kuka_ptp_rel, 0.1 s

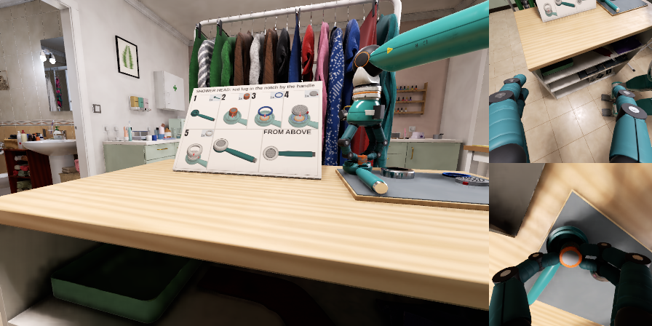R joints -42 95 60 83 -79 86 -78, 335 -652 907, 1 0 -100, -42 -91 -1, 25, tips 0 -23 129, 12 20 130, -12 19 131. L joints 75 70 -10 99 -64 90 -127, 505 188 1088, 10 -75 -66, -100 -7 -6, 126, tips 0 75 145, 12 -74 147, -12 -74 147. Torso joints 399. Base. Head -45 9. Camera 163 -66 985, 70 -70 -16, -71 -71 0

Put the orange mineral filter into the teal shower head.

R: PTP_REL {A1 0.10, A2 0.22, A3 0.06, A4 -0.10, A5 0.06, A6 0.15, A7 0.13}
R: GRIP(9.1)
